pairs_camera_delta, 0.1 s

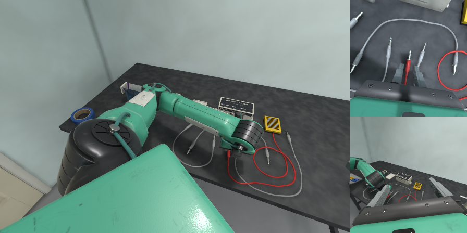R 400 82 290, -8 -56 83, 96 -28 -9, 110. L 231 137 643, 11 40 91, 96 21 -20, 27. Camera 595, 0 -72 -70

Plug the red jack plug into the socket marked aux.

R: position x=+0 y=+0 z=+0 | L: position x=+1 y=+12 z=+16 rotation rx=+0.0 ry=-0.1 rz=-0.1
